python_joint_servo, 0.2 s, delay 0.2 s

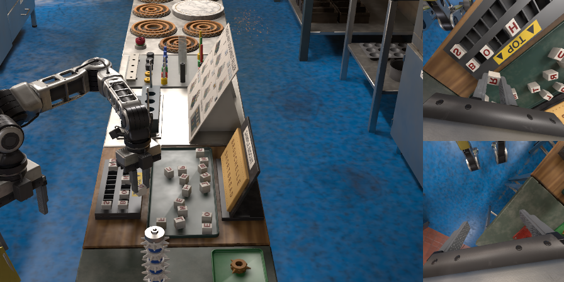R joints 112 14 -87 89 -68 98 -103, 404 -3 230, 0 0 -100, 0 100 0, 110. L joints -39 92 39 116 91 -89 13, 342 408 75, 1 1 -100, 24 97 1, 25. Torso joints 325. Base. Camera 1329 -547 1020, -53 68 -51, 78 62 2
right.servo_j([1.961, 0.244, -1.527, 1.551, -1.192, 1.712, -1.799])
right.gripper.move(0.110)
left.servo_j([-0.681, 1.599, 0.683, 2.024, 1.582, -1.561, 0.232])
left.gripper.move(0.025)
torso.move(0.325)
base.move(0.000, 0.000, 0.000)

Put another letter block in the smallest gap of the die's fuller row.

left.servo_j([-0.637, 1.502, 0.677, 2.202, 1.539, -1.630, -0.218])
left.gripper.move(0.000)
